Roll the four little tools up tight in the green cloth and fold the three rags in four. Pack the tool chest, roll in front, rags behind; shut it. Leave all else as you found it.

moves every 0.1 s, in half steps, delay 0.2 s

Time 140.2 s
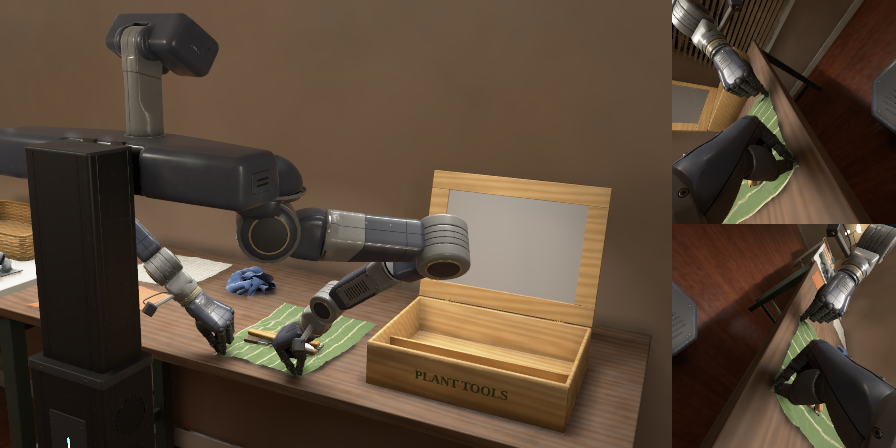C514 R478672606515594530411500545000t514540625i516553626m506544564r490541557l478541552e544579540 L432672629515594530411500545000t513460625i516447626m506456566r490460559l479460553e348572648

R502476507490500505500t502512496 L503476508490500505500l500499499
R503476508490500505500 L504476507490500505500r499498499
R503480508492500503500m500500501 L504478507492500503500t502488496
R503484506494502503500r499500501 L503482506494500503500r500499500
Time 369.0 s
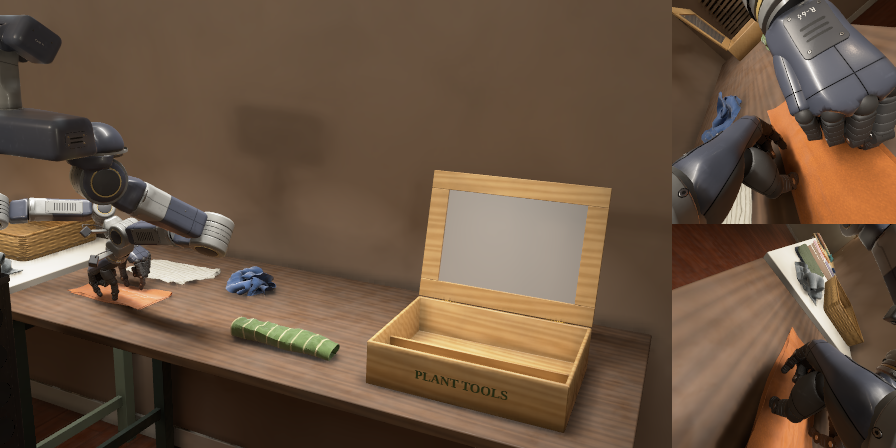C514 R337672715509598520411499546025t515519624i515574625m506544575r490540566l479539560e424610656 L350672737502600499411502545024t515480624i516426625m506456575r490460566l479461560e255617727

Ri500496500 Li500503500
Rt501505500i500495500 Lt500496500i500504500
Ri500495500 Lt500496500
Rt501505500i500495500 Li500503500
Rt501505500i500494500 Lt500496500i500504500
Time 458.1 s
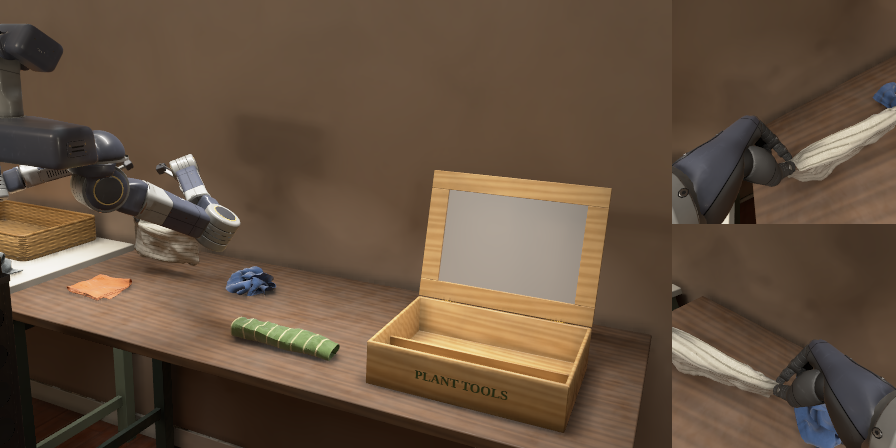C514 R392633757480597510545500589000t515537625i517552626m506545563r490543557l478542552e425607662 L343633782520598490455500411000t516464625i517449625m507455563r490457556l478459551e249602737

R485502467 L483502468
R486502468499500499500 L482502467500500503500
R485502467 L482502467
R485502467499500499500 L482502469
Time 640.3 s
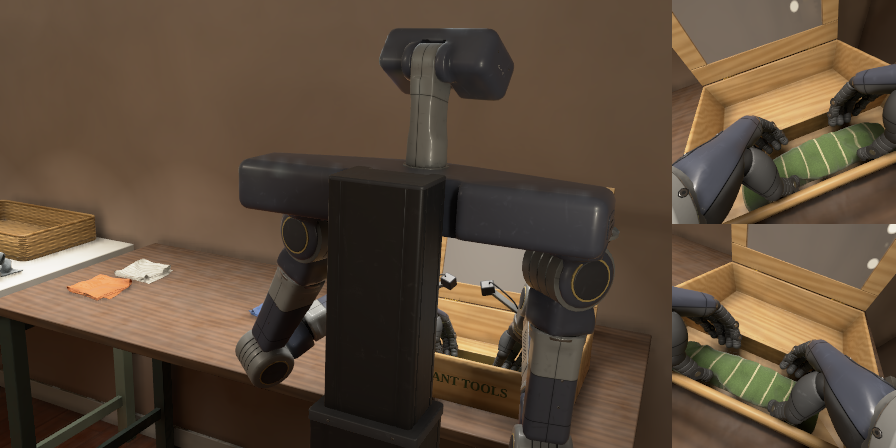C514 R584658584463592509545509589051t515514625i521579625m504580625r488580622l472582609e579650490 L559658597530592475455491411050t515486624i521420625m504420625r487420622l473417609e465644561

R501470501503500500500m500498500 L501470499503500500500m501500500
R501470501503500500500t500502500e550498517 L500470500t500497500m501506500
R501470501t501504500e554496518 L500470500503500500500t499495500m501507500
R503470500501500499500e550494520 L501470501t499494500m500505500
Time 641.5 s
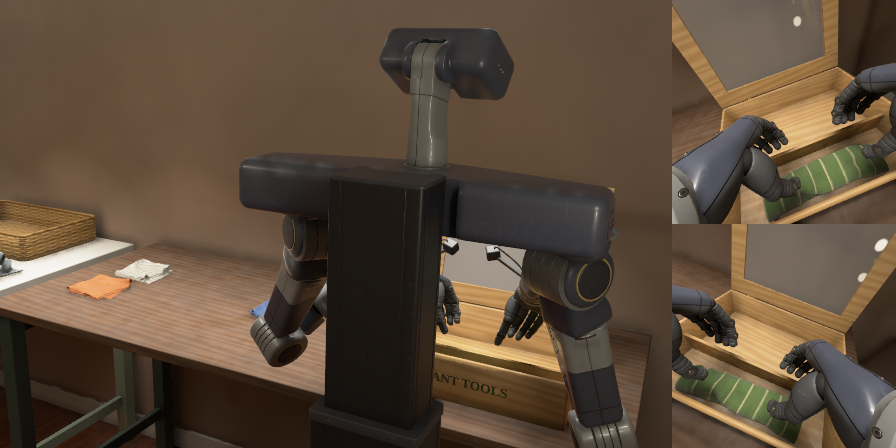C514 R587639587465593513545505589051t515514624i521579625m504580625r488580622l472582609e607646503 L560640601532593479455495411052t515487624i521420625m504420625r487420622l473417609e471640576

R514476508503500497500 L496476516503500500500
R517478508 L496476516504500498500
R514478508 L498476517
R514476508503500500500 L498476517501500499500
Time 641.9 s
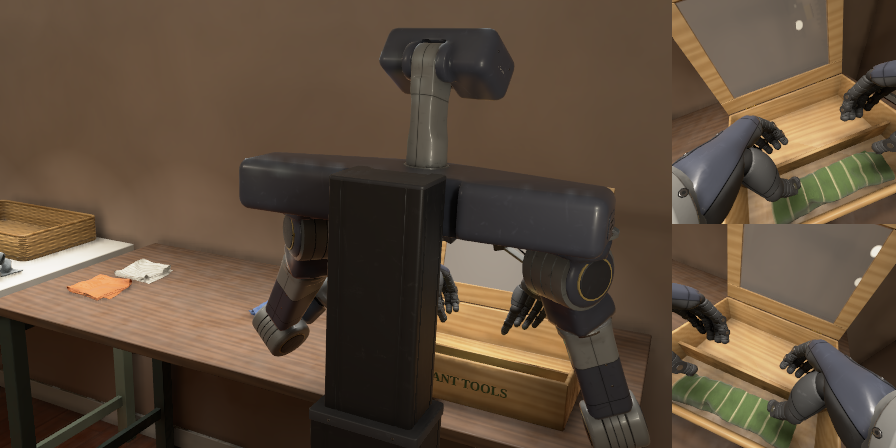C514 R590634589466593515545503589051t515514624i521579625m504580625r488580622l472582609e613644507 L560635605532593481455497411052t515487624i521420625m504420625r487420622l473417609e471637582

R514476508 L498476517
R516476507 L498478517501500499500
R516478507501500499500 L496478516
R513480507 L496478513503500500500
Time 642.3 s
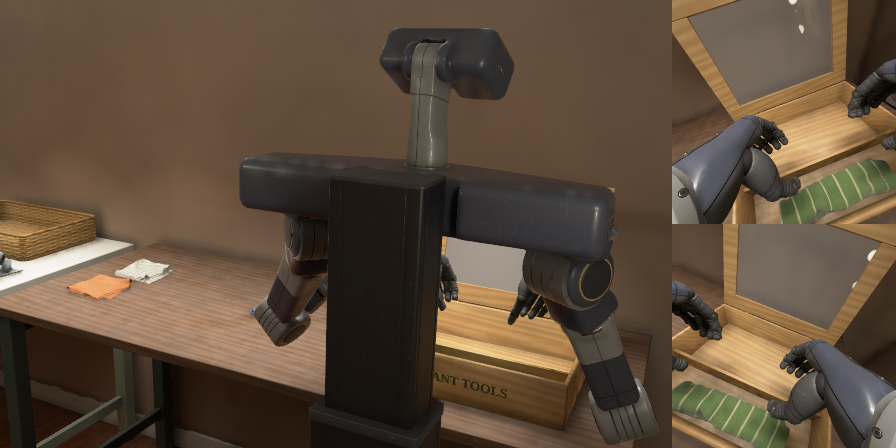C514 R593629591466593516545501589051t515514624i521579625m504580625r488580622l472582609e618641511 L559629609533593482455498411052t515487624i521420625m504420625r487420622l473417609e472634587

R510482507503500500500 L499482510
R507486504 L499488507501500499500
R504492501501500499500 L499492504
R501496499
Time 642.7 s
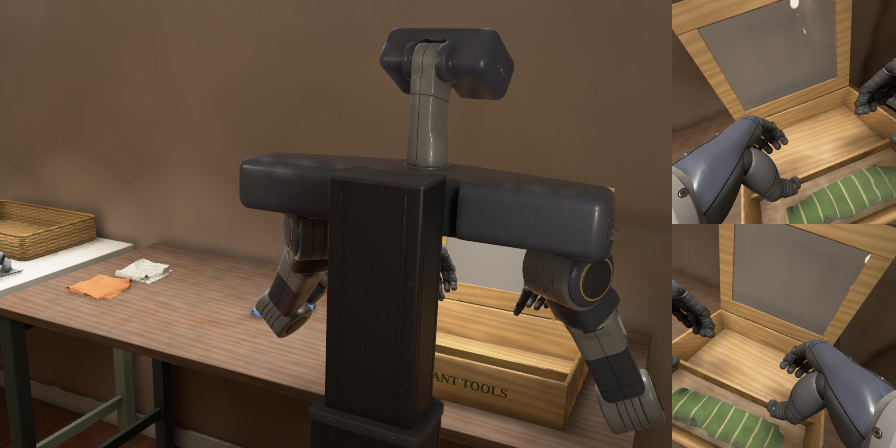C514 R596625593466593517545500589051t515514624i521579625m504580625r488580622l472582609e622638514 L559626612533593483455500411052t515487624i521420625m504420625r487420622l473417609e472631591

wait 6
Li500499500
Lt500504501i499494501m500509496r500503499
Lt500511501i497487501m501526483r501521491l501513499
Lt500519500i495479499m502534464r502536472l504533488
Lt500520498i495481497m502525458r503535457l506541467
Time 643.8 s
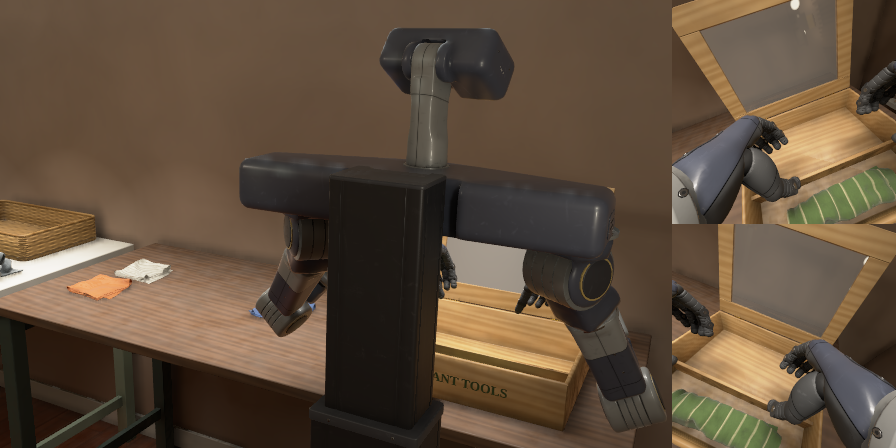C514 R597625593467593517545500589051t515514624i521579625m504580625r488580622l472582609e622637514 L559625613534593483455500411053t515488624i521418626m504422625r487420621l473417609e472631591

Lt501513498m501511469r502518456l504529456
Lt500508499m500501486l501510465
Lm500501494l500501483
Lm500500497
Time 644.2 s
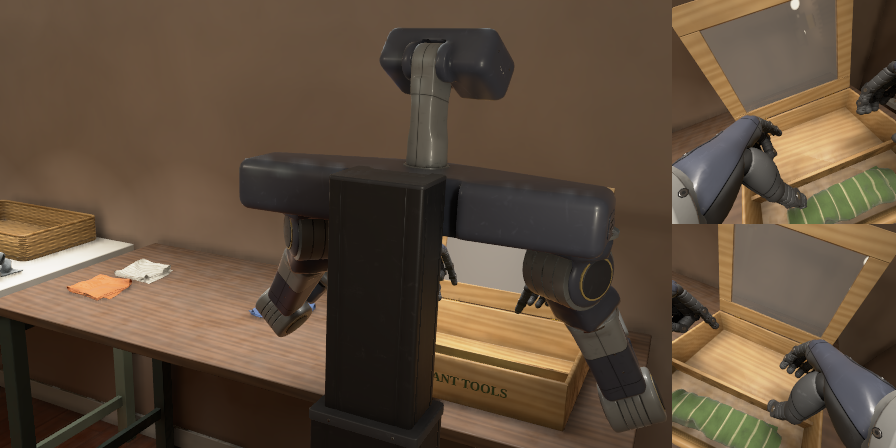C514 R597625593467593517545500589051t515514624i521579625m504580625r488580622l472582609e622637514 L559625613534593483455500411066t515507624i516397624m506456584r490459585l478457587e472631591

Lr500500499l501500498
Rt500499500i500502500m500498499
Rt500492501i499509501m500485493r500491497l501497500
Rt500485501i496519501m501471477r501475485l503479496
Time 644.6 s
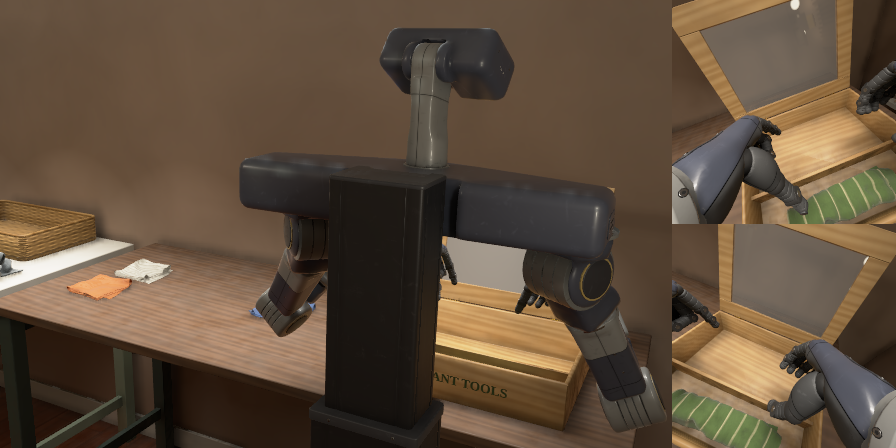C514 R597625593467593517545500589051t515514624i521579625m504580625r488580622l472582609e622637514 L559625613534593483455500411072t515512623i515395623m506456574r490460566l479461561e472631591

Rt500482500i495519499m502469459r502462462l506459477
Rt500483498i495516497m501480459r502472454l506462459
Rt500487497i498508497m500493477r501487463l502480459
Ri499506498m501498493
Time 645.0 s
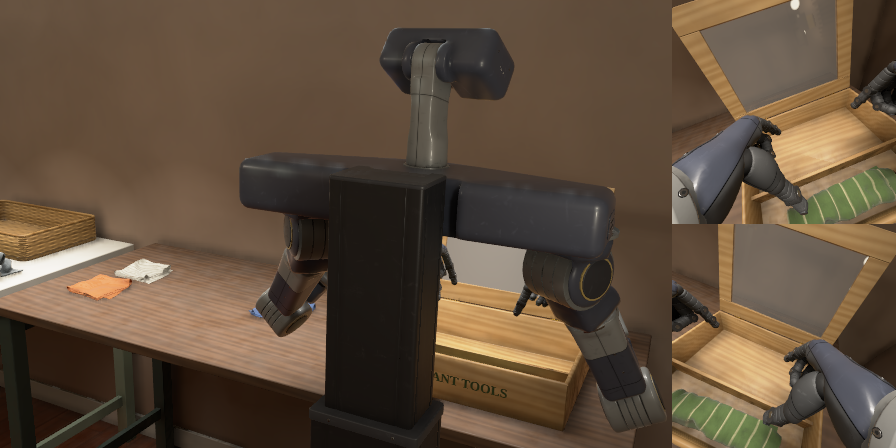C514 R597625593467593517545500589059t515500625i518598626m505551601r488553605l476558603e622637514 L559625613534593483455500411072t515512623i515395623m506456574r490460566l479461560e472631591

Rm501500496r500500494l501500492
Rt500499500r501500498l501500498
Rm500500497r500500498l501500498
B500502500
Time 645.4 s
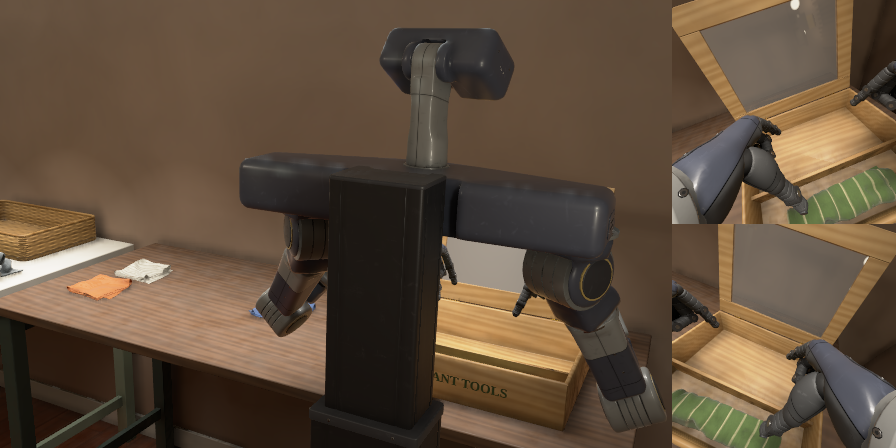C514 R597625593467593517545500589072t515488623i515605624m506544576r490540568l479538563e622637514 L559625613534593483455500411072t515512623i515395623m506456574r490460566l479461560e472631591

B500505500
R497498497l500500499 L497498497 B500510500
B500515500
Rl500501499 B500520500
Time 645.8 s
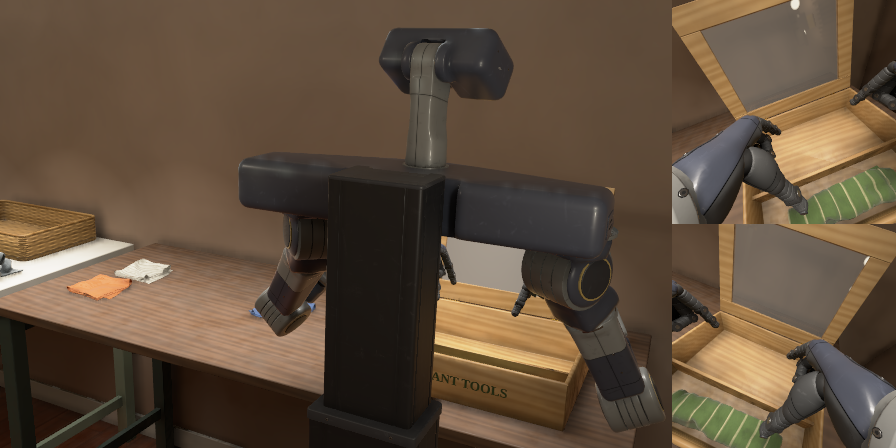C514 R596625594467593517545500589072t515488623i515605624m506543574r490540566l479538561e622637515 L558625613534593483455500411072t515512623i515395623m506456574r490460566l479461560e471631592

B501524500
B501528500
B501532500
B500536500
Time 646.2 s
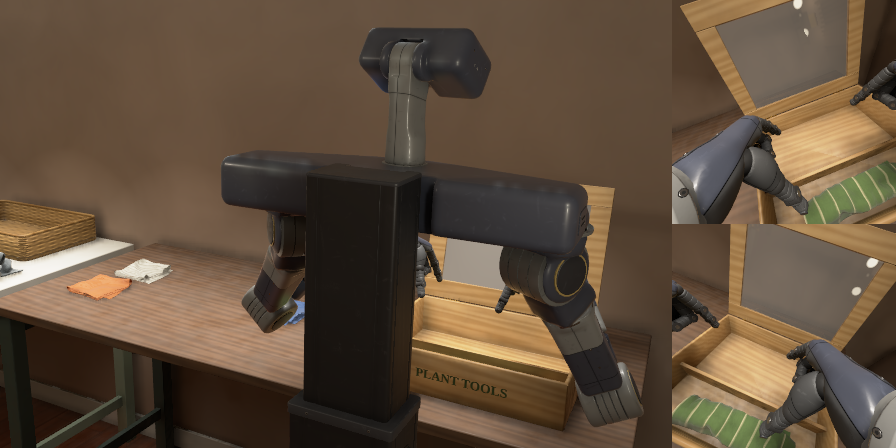C514 R587625598467593517545500589072t515488623i515605624m506543574r490540566l479539560e614637519 L550625617534593483455500411072t515512623i515395623m506456574r490460566l479461560e464631595

B500540501
B500543501
B501546500
B501550500
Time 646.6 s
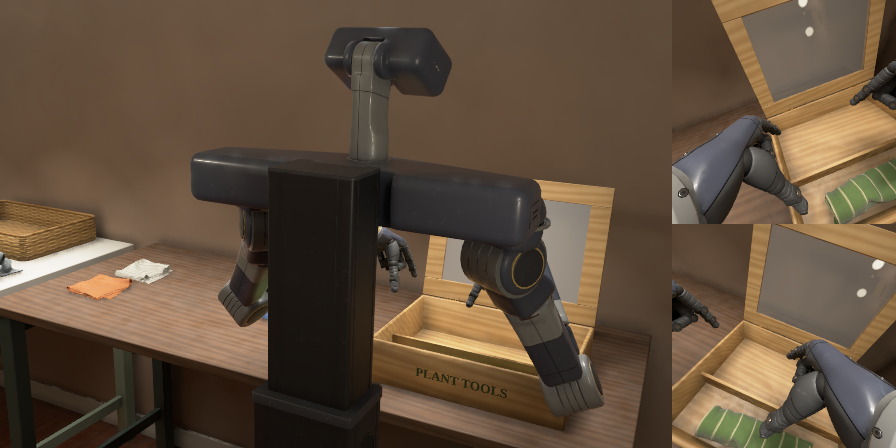C514 R575625604467593517545500589072t515488623i515605624m506543574r490540566l479539560e601637526 L538625624534593483455500411072t515512623i515395623m506456574r490460566l479461560e450631603

B501554500
B501556500
B501559500
B501562501
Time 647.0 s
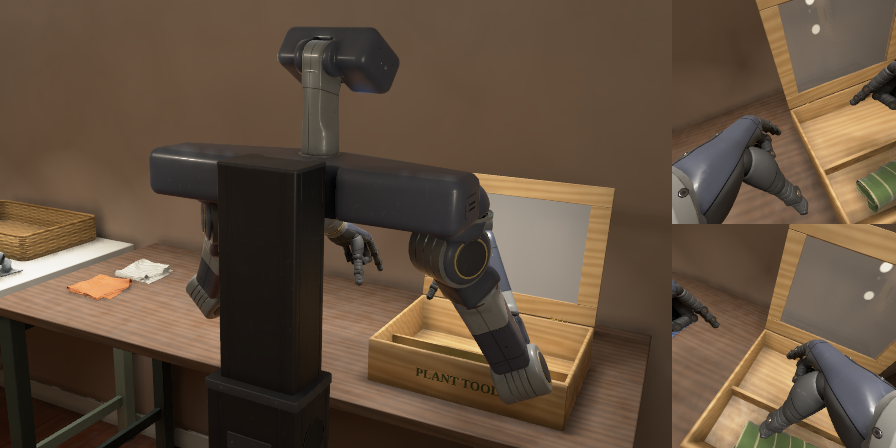C514 R553625616467593517545500589072t515488623i515605624m506543574r490540566l479539560e582637536 L516625636534593483455500411072t515512623i515395623m506456574r490460566l479461560e431631613

B501564501
B501565500
B501567500
B501570500
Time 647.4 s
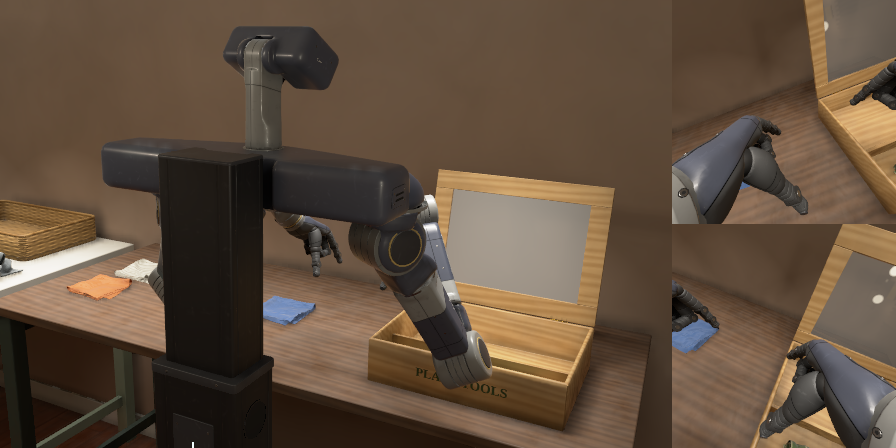C514 R529625629467593517545500589072t515488623i515605624m506543574r490540566l479539560e558637549 L491625648534593483455500410072t515512623i515395623m506456574r490460566l479461560e407631625

B501571501
B501572501
B501573501
B501573500
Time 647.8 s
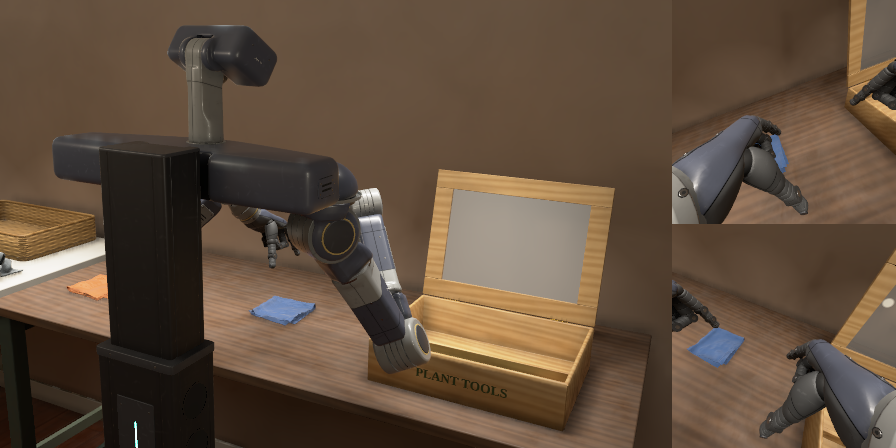C514 R502625643467593517545500589072t515488623i515605624m506543574r490540566l479539560e531637563 L464625662534593483456500410072t515512623i515395623m506456574r490460566l479461560e380631639

B501573500
B502573500
B502574500
B501573501
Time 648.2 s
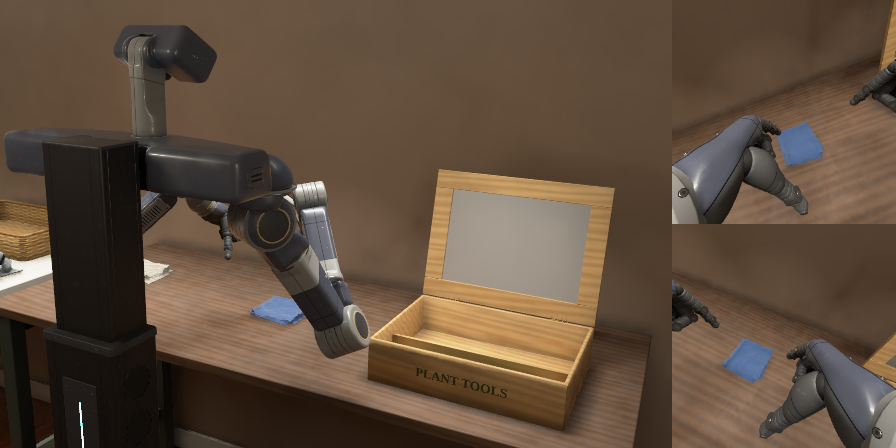C514 R473625658467593517545500589072t515488623i515605624m506543574r490540566l479539560e503637577 L435625677534593483456500410072t515512623i515395623m506456574r490460566l479461560e352631653

B501572501
B501571500
B501570500
B501568500
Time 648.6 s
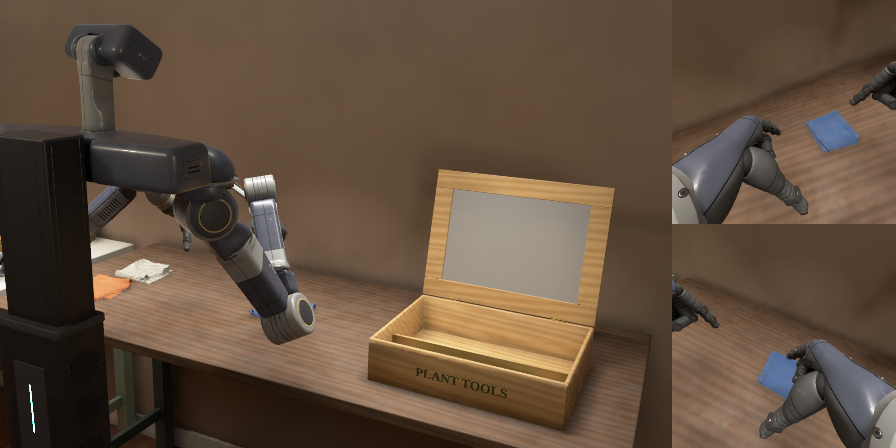C514 R444625673467593517544500590072t515488623i515605624m506543574r490540566l479539560e474637593 L407625692534593483456500410072t515512623i515395623m506456574r490460566l479461560e324631668

B501566501
B501565501
B501563500
B501560500
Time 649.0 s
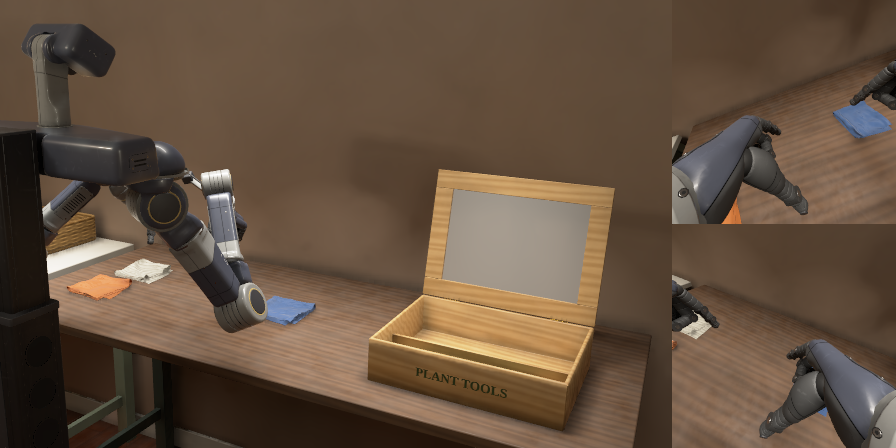C514 R418625687467593517544500590072t515488623i515605624m506543574r490540566l479539560e448637606 L380625706534593483456500410072t515512623i515395623m506456574r490460566l479461560e297631682

B501557500
B501554501
B501551500
B501547500
